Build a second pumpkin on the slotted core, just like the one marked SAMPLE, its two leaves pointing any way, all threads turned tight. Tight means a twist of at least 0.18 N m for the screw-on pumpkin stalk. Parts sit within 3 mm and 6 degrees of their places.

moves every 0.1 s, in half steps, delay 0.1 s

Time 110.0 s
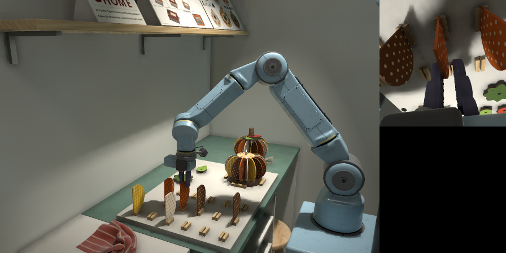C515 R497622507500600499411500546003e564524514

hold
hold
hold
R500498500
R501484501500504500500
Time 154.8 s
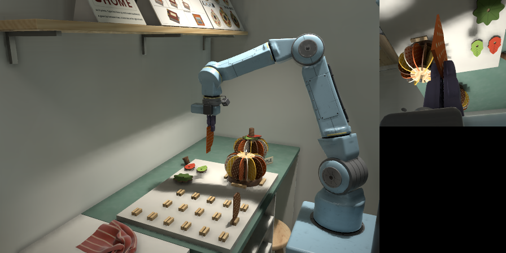C515 R526584549499600500410499544002e601509523

R599500582e552488492
R599500582e545492496
R599500582
R593500576500498500500
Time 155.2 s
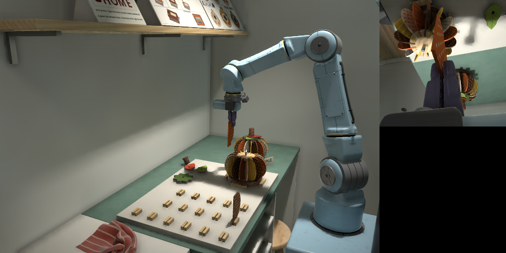C515 R547584567499600500410499544002e611507521

R586500569
R568506557
R549514542
R527534524
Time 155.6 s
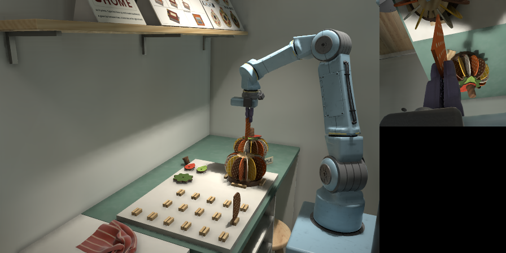C515 R563585581499600500410499544002e615507523

R511558508
R501582501
R499598496
R496596493
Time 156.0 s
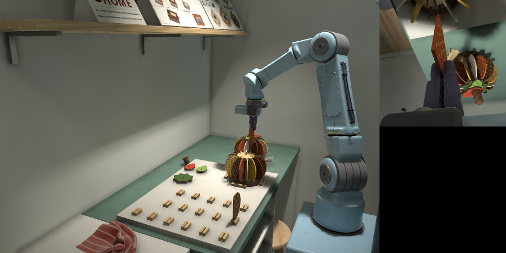C515 R566599583499600500410499544002e614510531

R496584493
R497560494
R499534496
R500514497
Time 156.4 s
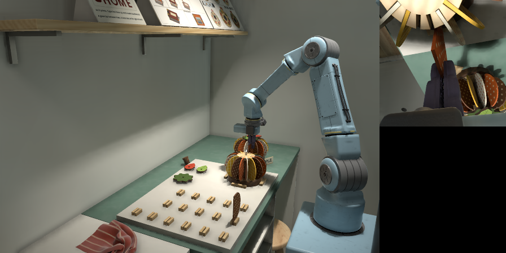C515 R565615582499600500410499544002e611513537

hold
hold
R500500500
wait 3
R499500496
R497500492
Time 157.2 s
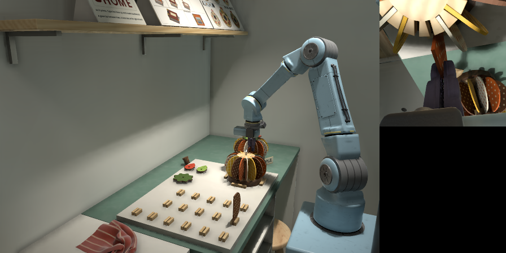C515 R565616582499600500410499544002e611513537

R496502490
R496502490
R496502490
R496502490
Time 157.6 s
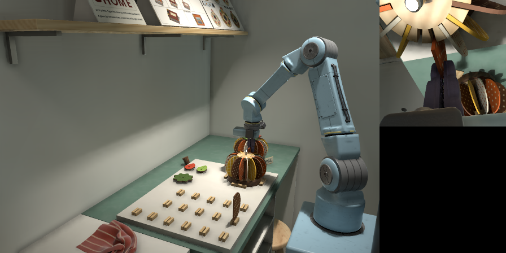C515 R564617579499600500410499544002e610513537

R496502493
R497504494
R499506499
R500508500
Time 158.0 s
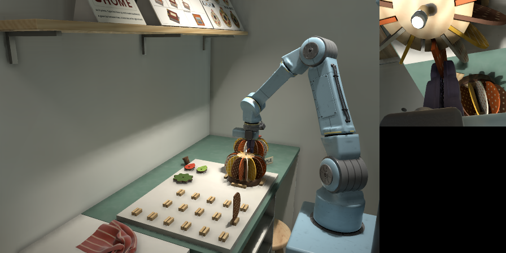C515 R563617578499600500410499544002e610513537

R500510500
R500512500
R501512501
R501510501501500499510
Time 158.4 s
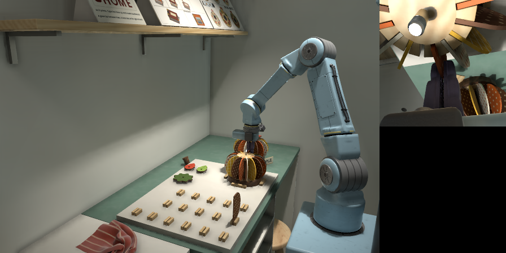C515 R563619578499600500410499544002e609514538

R499506501501500499503
hold
R500500500
hold
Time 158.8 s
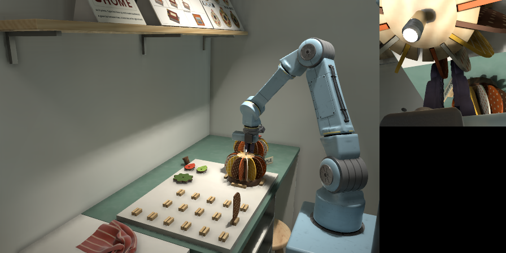C515 R563621578500600501410499544008e609514538

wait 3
R501498499
R504496499
R503484500
R500468500
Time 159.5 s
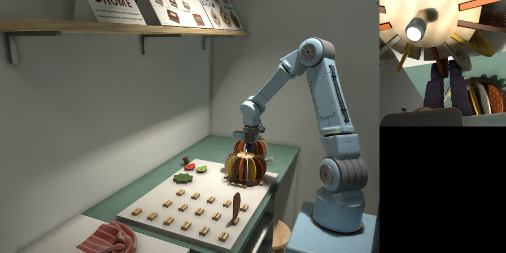C515 R564620578500600501410499544008e609513537

R499446499
R500434494
R495448482
R489472462499500501505
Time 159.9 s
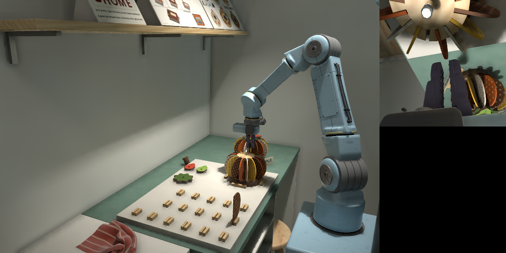C515 R564608577499600501410499544008e612510529

R482488435
R476496413
R471500394
R468502383500502500500
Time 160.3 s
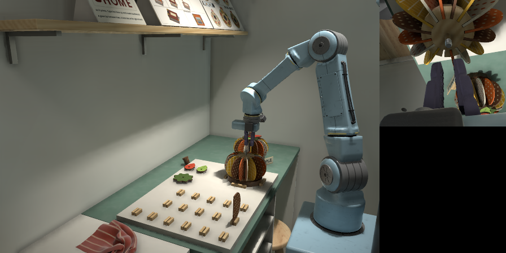C515 R560606562499600501410499544013e611506518

R467500379
R467500382
R467500382
R467502382
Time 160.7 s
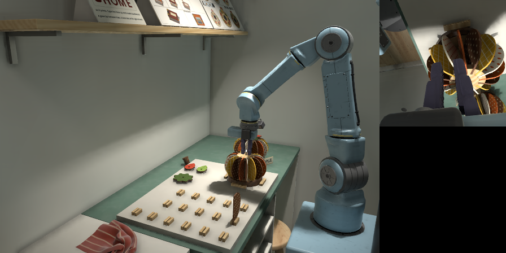C515 R553606535499600501410499544013e611504506

R467502382499502499500
R467500382
R467502382
R468508386
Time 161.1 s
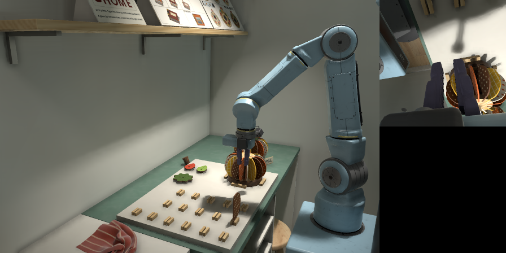C515 R546606509500600501411500545013e609504502

R470524399e452510526
R476540418e438516535
R482542444e443516528
R491532463
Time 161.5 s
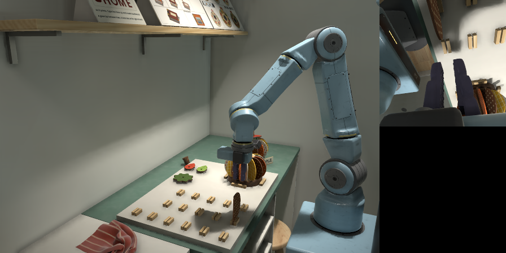C515 R541612489500600500411500545013e597507507

R495516485
hold
hold
hold
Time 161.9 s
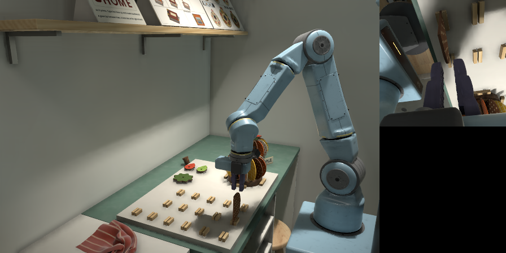C515 R540615485500600500411500545013e595508508

R500506500
R500514500
R499526499
R499532499
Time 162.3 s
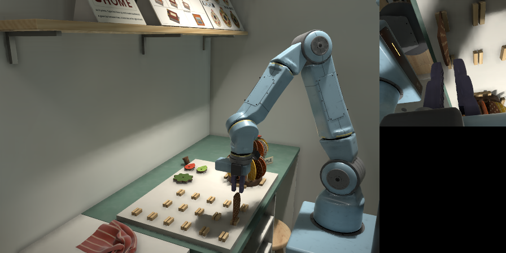C515 R540618485500600500411500545013e592509509

R499526501
R497514503500502500487
R496506501
hold
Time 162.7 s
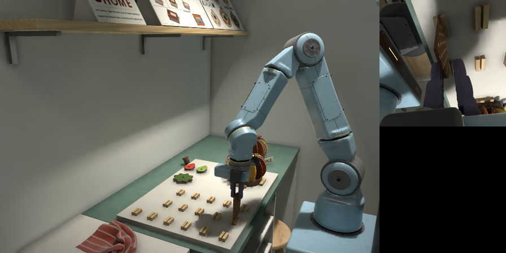C515 R539622486500600500411500546004e588511510

hold
hold
hold
R501498501
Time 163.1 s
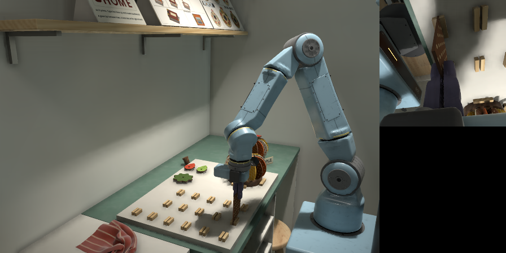C515 R539622486500600500411500546002e588511510

R501484504
R503466508
R509436525500504500500
R518410545500506500500
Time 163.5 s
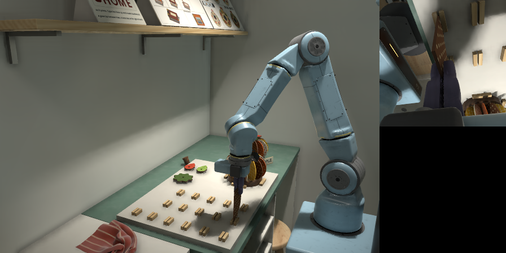C515 R540615488500600500412500547002e596508508

R527398565500508500500
R531402580500510500500
R536420596499512499500
R543440608499512499500
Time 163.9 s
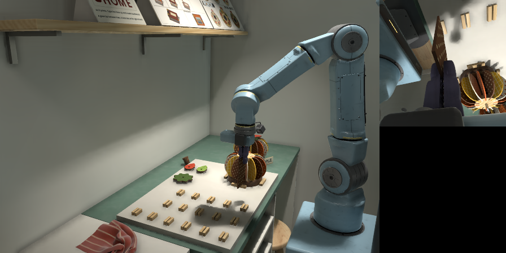C515 R546594505499600500415499553002e616503492

R545466615500512500500
R546488617500512500500
R545498618500514500500
R543500619500514500500
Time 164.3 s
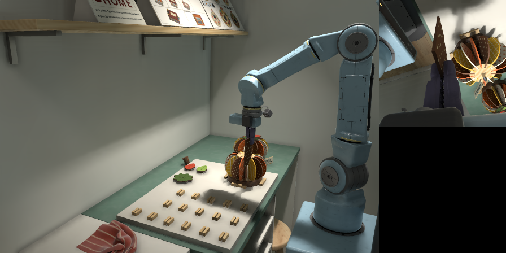C515 R555590531499600499421500561002e619503492

R545500615501512499500
R546502619501512499500
R545502618500514500500
R545502615500514500500
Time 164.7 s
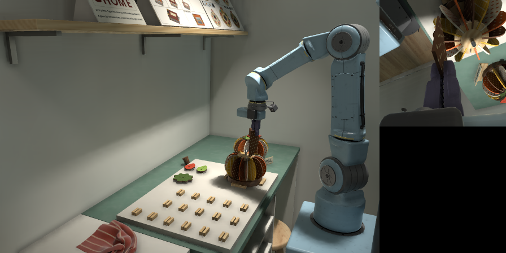C515 R565590556499600499427500569002e616504503

R540502603501512499500
R534500588501510499500
R524500565500508500500
R515502542500506500500
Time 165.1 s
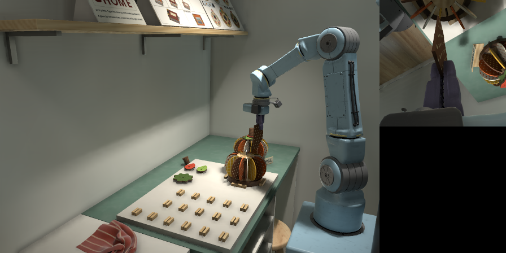C515 R572590575499600499433500574002e615505514

R506512520
R500528506
R499554499e499506527
R497576497e496510538
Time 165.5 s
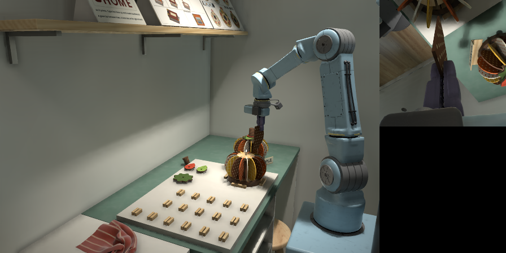C515 R572596578499600499434500575002e614506519

R496588496e490514545
R493584493
R494564494
R497544497
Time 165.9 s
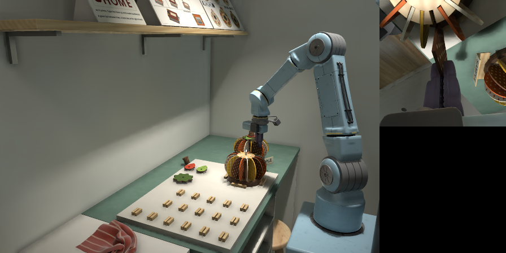C515 R571613577499600499434500575002e611510529

R499522499
hold
hold
hold
hold
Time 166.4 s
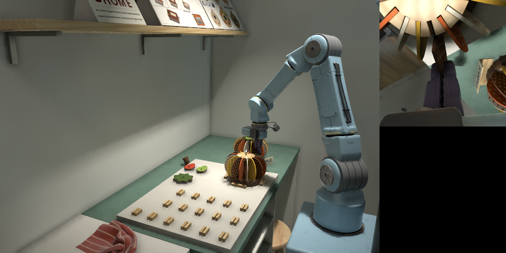C515 R571616577499600499434500575002e611510531

R499500499
R497498497
R496498496
R494500494
R493502493
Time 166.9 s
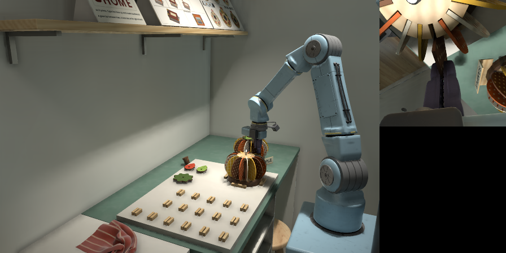C515 R570616576499600499434500575002e610510530

R491502495
R489502492
R501500501500500500500
hold
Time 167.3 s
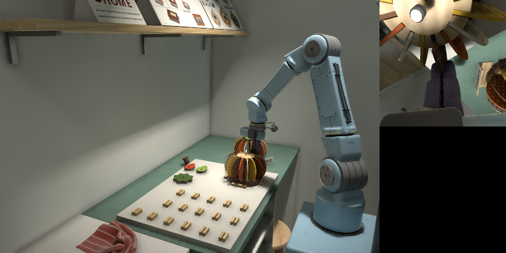C515 R569616575499600500434500575002e610510530

hold
hold
hold
hold
R499502499
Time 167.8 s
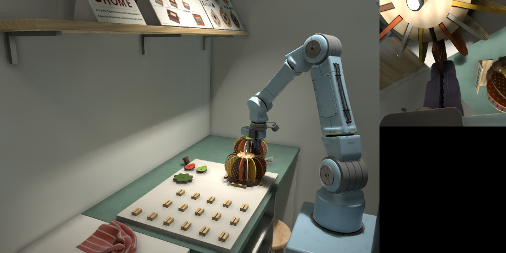C515 R570616576499600500434500575002e610510530

R496502496
R493502493
R491500492
R493500493
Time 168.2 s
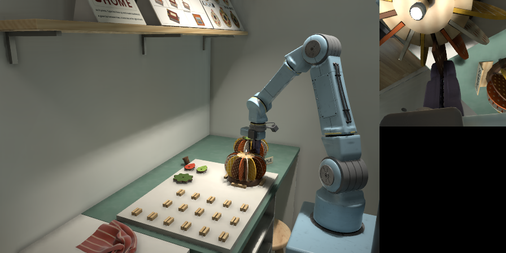C515 R569616574499600500434500575002e610510530

R494502494
R496504496
R497508497
R500510500
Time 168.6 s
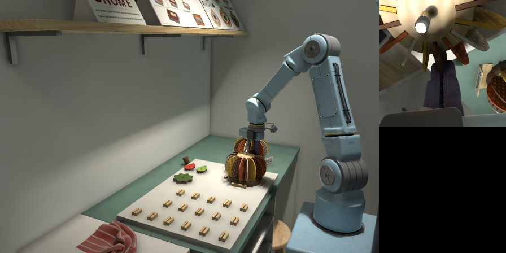C515 R568617574499600500434500575002e609510530

R500512500
R500510500
R500510500
R500510500500500500510
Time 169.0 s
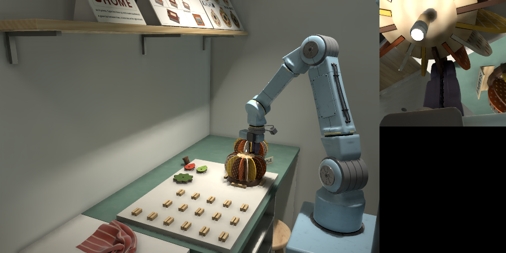C515 R568619574499600500434500575002e608511532

R500506500500500500503
hold
hold
hold
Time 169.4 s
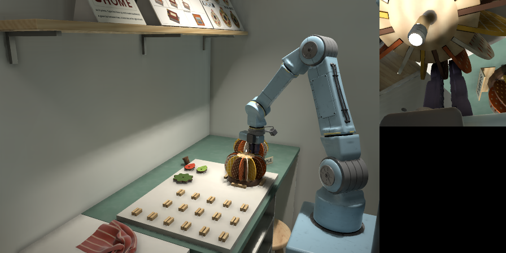C515 R568620574499600500434500575008e608511532

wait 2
R501498499
R503496497
R503484497
R500468500
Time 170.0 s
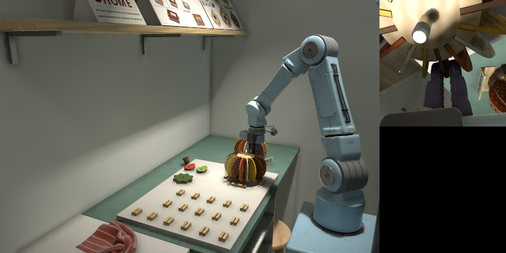C515 R568619573499600500434500575008e609511531

R493444499503500503500
R483428495507502504500
R462438485514504508500
R437462479523506514516
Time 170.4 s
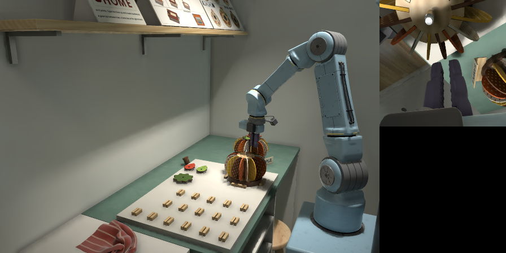C515 R564606572496600506435493576008e611507520

R425482475526506516500
R420492473527506518500
R422498475529508516500
R427500474526506516500
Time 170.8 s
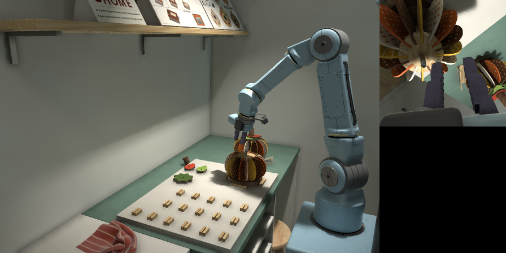C515 R547603566484595526442470575024e608506514

R432498476523504517500
R433498477521506515500
R434500476521506515500
R437504479522506515500
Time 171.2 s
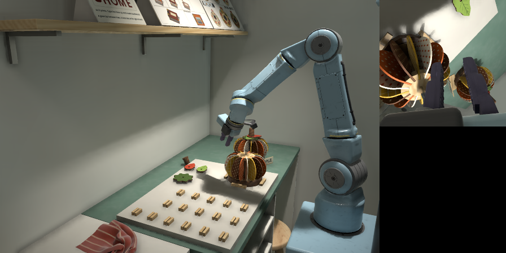C515 R533603560475587542449451571024e602507511

R439506477520504514500
R437506479519504515500
R439514480520506517500
R442526480520504517500
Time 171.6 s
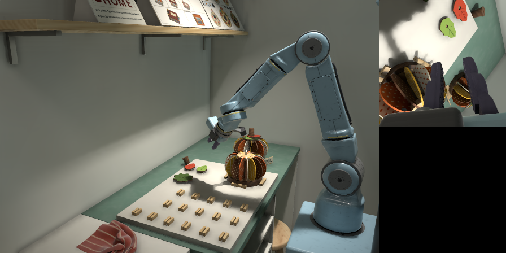C515 R519605556467577555458436564024e592509510

R442534480520504517500e426526490
R443540481520504517500
R446562484520502517500
R455584492519502515500
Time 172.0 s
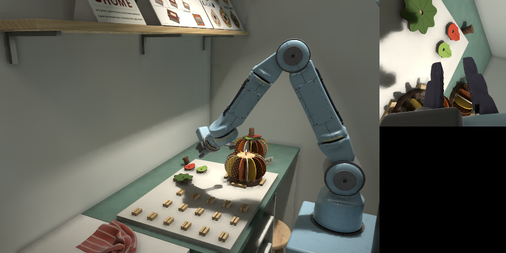C515 R507615551461564566468423555024e575516509

R473590502513502510500
R492584511506500506500
R505564515503500503500
R504540510
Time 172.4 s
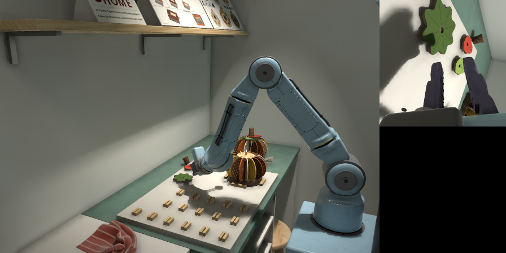C515 R504633553458558570472418550024e558529513

R503518503
R501508501
hold
hold
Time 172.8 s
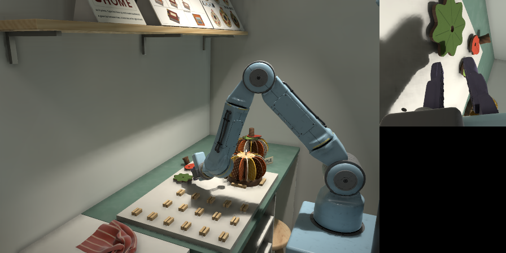C515 R504635554458557570472418550024e556530514

R500500503
R499504504
R496512507
R493516510500502500500
R493516510
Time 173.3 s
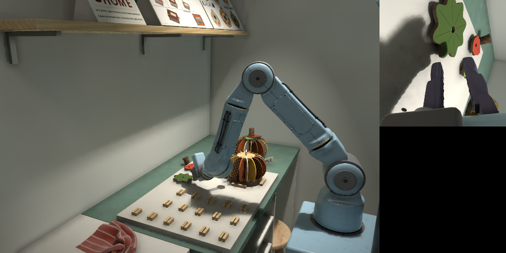C515 R504637555458557570472418550024e555532515

R493512507
R493506507
R490502507
R489500509
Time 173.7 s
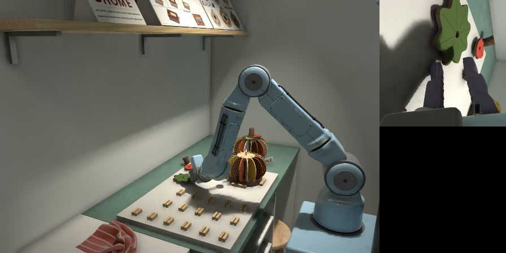C515 R502639556459557571473418551024e553534516

R487500507
R489500506
R492500506
R496500504
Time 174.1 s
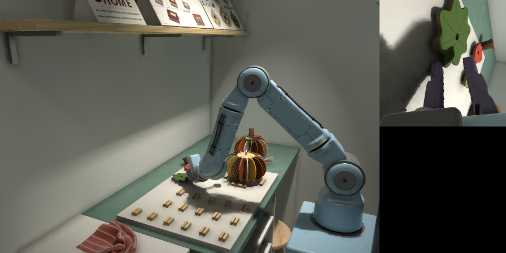C515 R500639558459558571473418551024e553535517

R497500503
R497500500
hold
R499500501
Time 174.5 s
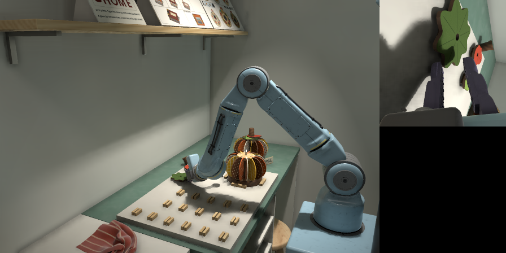C515 R499639558459558571472418551024e552535517

R497500506
R496500507
R496500507500500500476
hold
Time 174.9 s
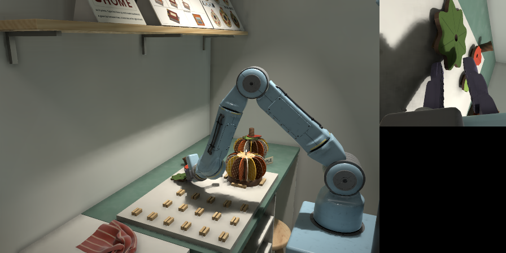C515 R498639559459558571472418551024e552535518

hold
R500500500
hold
hold
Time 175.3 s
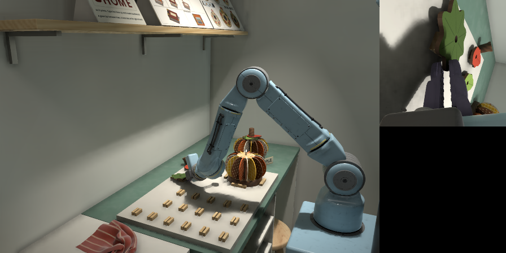C515 R498639560459557571473418550007e552535518

R500500500
R500488500
R500470500
R501438499500506497500
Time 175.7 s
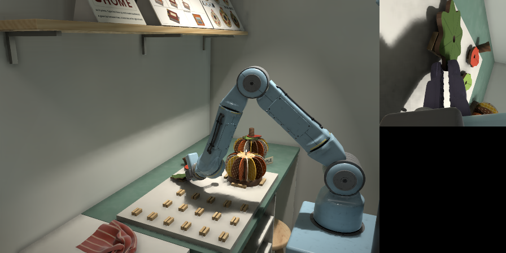C515 R498637560459557571473418550006e554533517

R503412500501512496500
R506402503505524491500e543458472
R509408505511536488500e526474475
R518422504514550486500e505492469
